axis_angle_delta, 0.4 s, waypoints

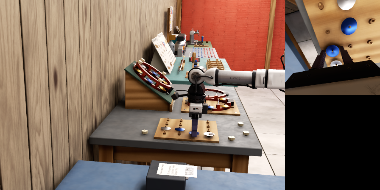R 703 283 29, 1 0 -100, -7 -100 0, 47. Base. Camera 798 1612 490, 8 -97 -23, -100 -9 1

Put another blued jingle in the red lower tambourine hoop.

position: 0.0 0.0 0.8; rotation: -0.31 0.79 -0.53 0.5; gripper: 3.7
base: 0.0 0.0 0.0
